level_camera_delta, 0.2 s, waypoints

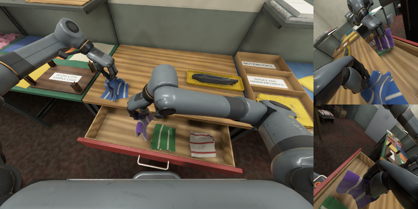R -66 438 244, 9 100 -2, -98 9 17, 0, tips 18 42 121, 24 58 124, 6 56 123, -14 42 56. L -237 408 455, 0 100 0, -98 0 18, 0, tips 17 -43 121, 24 -58 124, 6 -54 123, -14 -42 56. Base. Head 0 55. Camera 1305, 0 82 57, 100 0 0

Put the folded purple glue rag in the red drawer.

R499521498500500499500t501512495i499492497m500495498r500500500 L500500500t502489496i499508497m500505497r500500501 B500500500
